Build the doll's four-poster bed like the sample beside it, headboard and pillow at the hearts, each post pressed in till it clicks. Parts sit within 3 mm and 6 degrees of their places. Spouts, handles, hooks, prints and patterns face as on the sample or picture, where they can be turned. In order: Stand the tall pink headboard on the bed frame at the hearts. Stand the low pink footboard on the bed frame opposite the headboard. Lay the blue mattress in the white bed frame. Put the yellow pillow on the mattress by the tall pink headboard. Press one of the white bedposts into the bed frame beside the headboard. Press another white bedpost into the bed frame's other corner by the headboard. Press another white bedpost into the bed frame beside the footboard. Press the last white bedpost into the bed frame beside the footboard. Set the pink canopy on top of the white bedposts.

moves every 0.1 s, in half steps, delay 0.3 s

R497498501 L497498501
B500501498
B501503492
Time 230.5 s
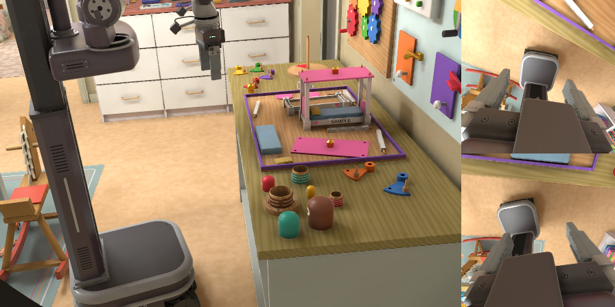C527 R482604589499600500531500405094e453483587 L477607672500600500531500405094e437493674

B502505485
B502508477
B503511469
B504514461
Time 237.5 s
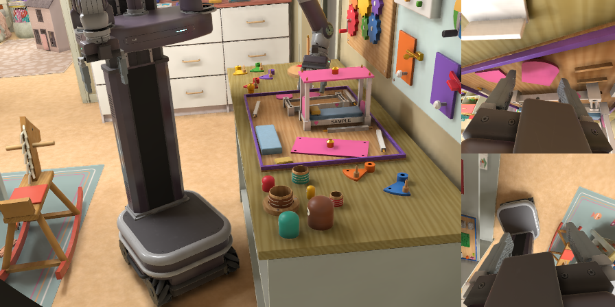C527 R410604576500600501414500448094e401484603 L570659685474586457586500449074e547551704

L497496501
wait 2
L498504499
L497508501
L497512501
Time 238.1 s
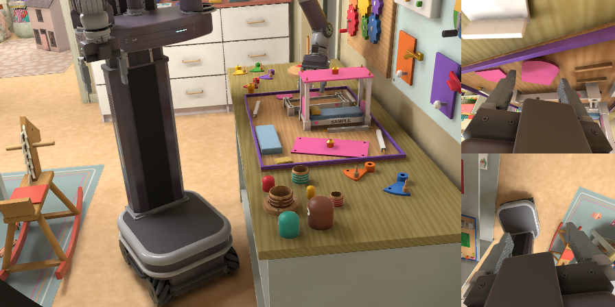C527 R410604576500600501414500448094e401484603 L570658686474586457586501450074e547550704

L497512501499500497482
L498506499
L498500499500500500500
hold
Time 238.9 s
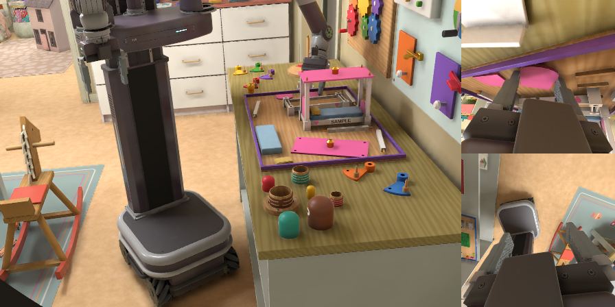C527 R410604576500600501414500448094e401484603 L570661686474586457586500449061e547553705

L505460487507508492500
L509460476512516485500
L514464467516526480500
L519466465520532473500
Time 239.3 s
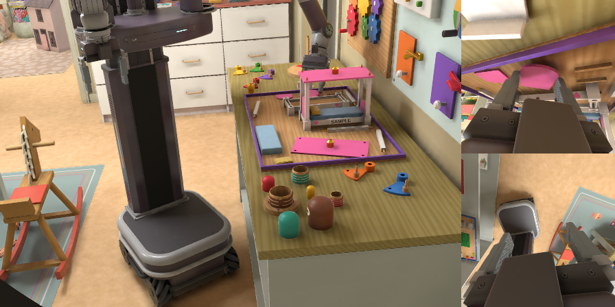C527 R410604576500600501414500448094e401484603 L570658685475587458586500449061e547549704

L522466463523536466500
L521466465523536461500
L519468471519534460500
L520470473520532458500
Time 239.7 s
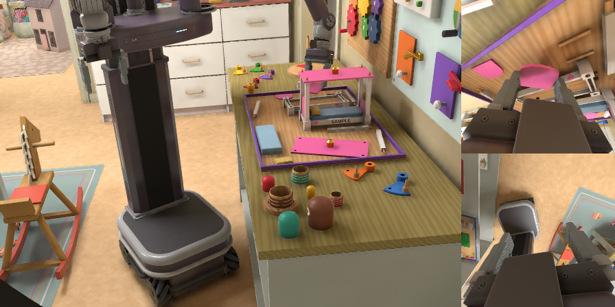C527 R410604576500600501414500448094e401484603 L574649678485595474573493432061e546533691

L520470473520528456500
L522474474519526454500
L522478474520524452500
Re501500498 L523482477521522450500e465504462
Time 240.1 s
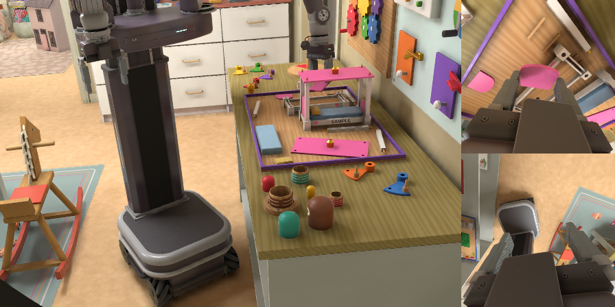C527 R410604576500600501414500448094e401484603 L579643671510599489550486415061e541523681

L524486475521520450500
L526488475523518449500
L526492475523516449500
L523496477523514449500
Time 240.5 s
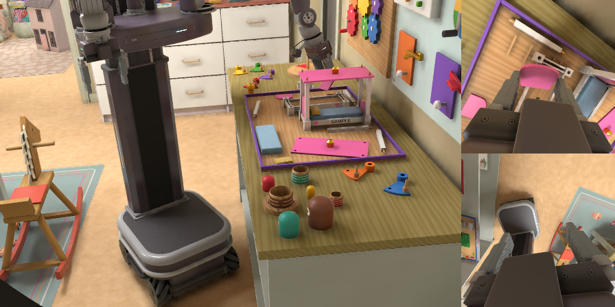C527 R410604576500600501414500448094e401483603 L584639666543590498529484405061e534523672

L521498478522510451500
L518506481520508458500
L514512486514506467500
L507516492508502479500
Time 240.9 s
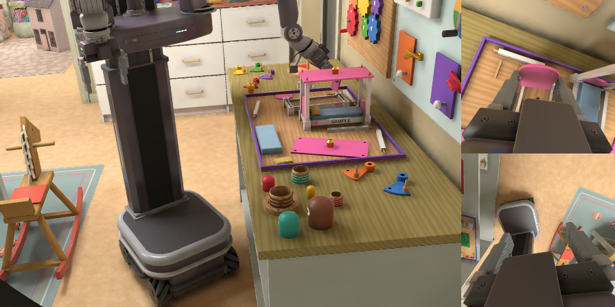C527 R410604576500600501414500448094e401483603 L589638660573568504513493401061e532533663

L501516498504502489500
hold
hold
L499500502
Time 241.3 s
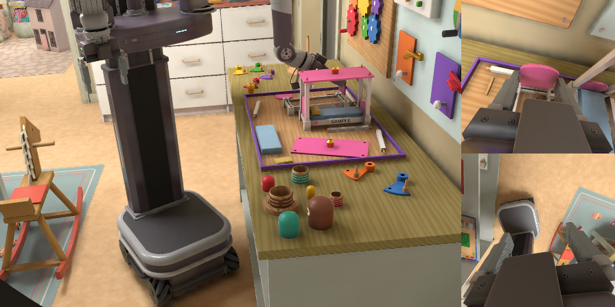C527 R410604576500600501414500448094e401483603 L592641657586551507509500400061e531544659

hold
hold
L497498501
L497498501501500496500
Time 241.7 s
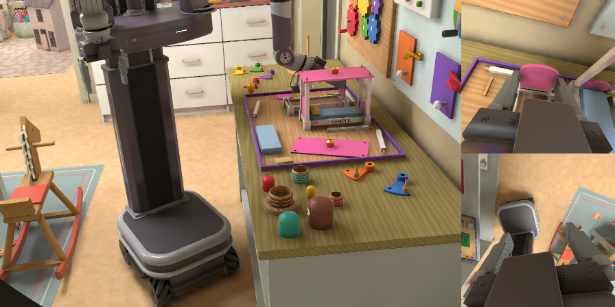C527 R410604576500600501414500448094e401483603 L592642657586550507508500400061e532545659

L496500499501500492500
L496504499
L497506501500500496500
L499508502
L497510501
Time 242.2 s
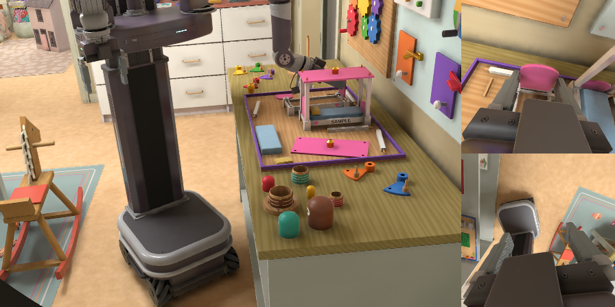C527 R410604576500600501414500448094e401483603 L592642657588547507508500400061e531547658

L498508499
L497508501
L497498501500500500500
hold
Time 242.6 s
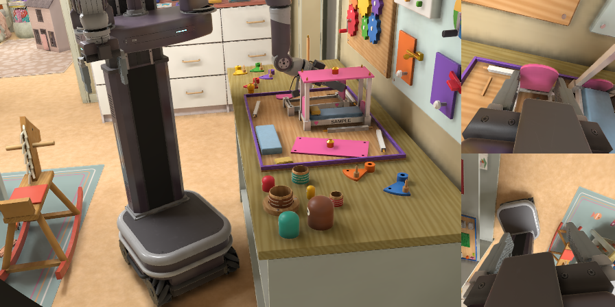C527 R410604576500600501414500448094e401483603 L592644657588546507508500400061e531549658

L500498500
hold
hold
hold
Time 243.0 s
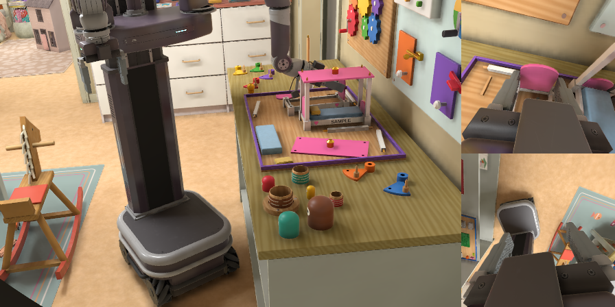C527 R410604576500600501414500448094e401483603 L592644657589546507508500400061e531549658

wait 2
L500496500500500496500
hold
L500498500501500496500
L499500502
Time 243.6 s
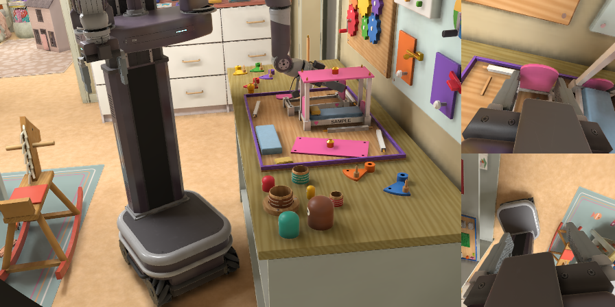C527 R410604576500600501414500448094e401483603 L592644657589545507508500400061e531550658

L497502501
L497504501
L497506501
L497506501
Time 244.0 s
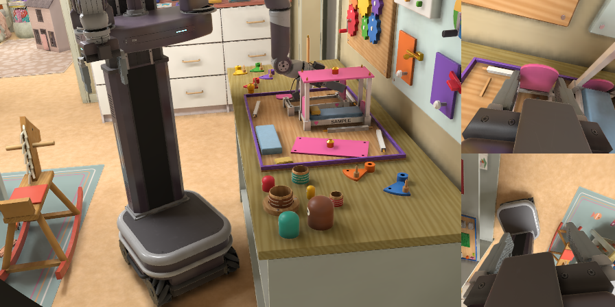C527 R410604576500600501414500448094e401483603 L592645657590544508508500400061e531551658

L498506499
L498506499
L497506501
L499504502
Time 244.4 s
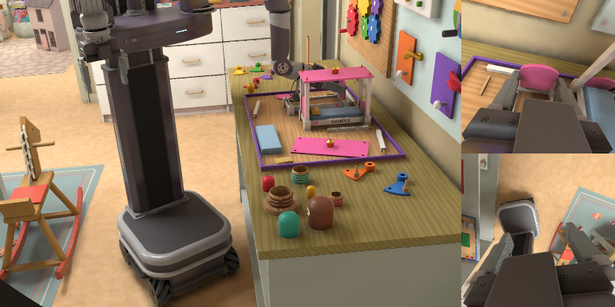C527 R410604576500600501414500448094e401483603 L592647657590544508508500400061e531553658

hold
hold
hold
L499500502499500502512
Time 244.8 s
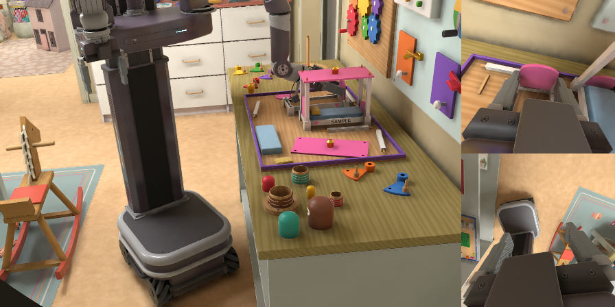C527 R410604576500600501414500448094e401483603 L592648657590543507508500400061e531554658

hold
hold
hold
L496494500
L490486498501500498500
